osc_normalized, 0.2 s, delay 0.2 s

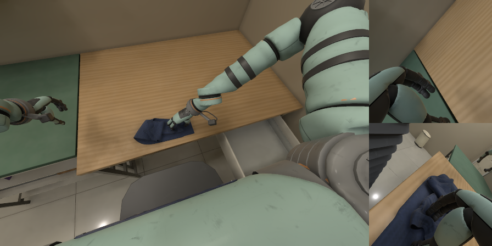R 351 -86 815, 0 5 -100, 5 100 5, 44, tips 12 11 104, 18 68 105, 3 67 105. L 463 311 913, 1 0 -100, -100 -1 -1, 44, tips 12 -11 104, 18 -68 105, 4 -68 105. Base. Head -17 56. Camera 136 -20 1322, 40 -16 -90, -29 -96 5

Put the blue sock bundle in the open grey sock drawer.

[0.000, 0.000, -0.003, 0.000, 0.000, 0.000, 0.36, -0.003, 0.013, 0.000, 0.000, -0.022, 0.000, 0.000, -0.024, -0.001, 0.000, 0.000, 0.000, 0.000, 0.000, 0.000, -0.10, 0.000, 0.000, 0.000, 0.000, 0.000, 0.000, 0.000, 0.000, 0.000, 0.000, 0.000, 0.000, 0.000, 0.000]
